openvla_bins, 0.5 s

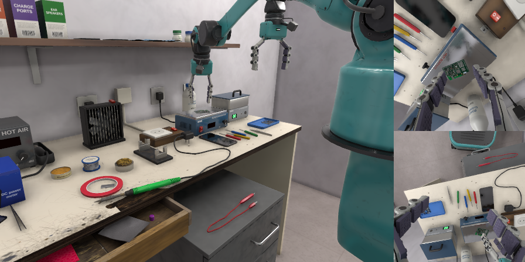R 266 -223 940, -1 95 30, -94 10 -34, 116. L 14 -138 1092, -3 88 46, -99 3 -11, 59. Camera 347, 1 -95 -31

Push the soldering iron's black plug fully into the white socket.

128 128 128 128 128 128 255 114 150 88 128 191 147 108
